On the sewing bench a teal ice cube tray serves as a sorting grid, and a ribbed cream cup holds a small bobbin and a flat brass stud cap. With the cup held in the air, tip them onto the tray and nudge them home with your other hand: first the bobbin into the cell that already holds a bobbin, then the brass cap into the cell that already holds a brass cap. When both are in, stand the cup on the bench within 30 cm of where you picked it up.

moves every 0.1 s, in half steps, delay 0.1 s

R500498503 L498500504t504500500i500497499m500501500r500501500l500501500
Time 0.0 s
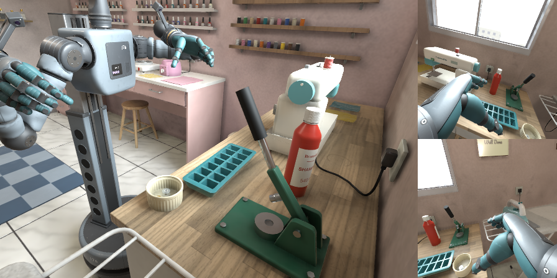C526 R429534358579561509536466413096t515488623i521606624m504606625r487607622l472604602e367575396 L487525439511560420402520501096t515512623i521394624m504394625r487393622l472396602e488527531

Lt520488501i502491496m500515501r500510501l500511505
Lt518478502i502493497m500518501r499518503l497515507
R497500503 L498498501t511462502i503493497m499515502r497519502l496516506
Lt502459498i502493496m499518498r497518501l497517504
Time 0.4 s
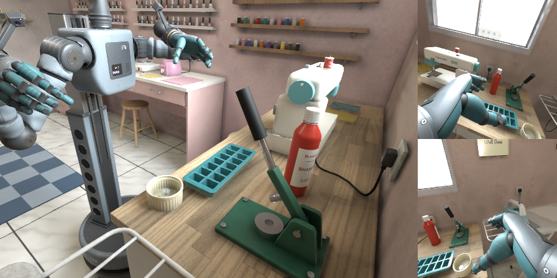C526 R429534358579561509536467413096t515488623i521606624m504606625r487607622l472604602e367575396 L487525439511560421402520501083t532497625i523389622m504409626r487406624l470407608e488527531

Lt500456490i501493496m500518497r499518499l498517503
Lt500459483i501493496m501517496r501518498l501516501
Lt500463477i501493496m501516495r502517497l503515500
Lt499469473i501493496m501516494r502517495l505515499
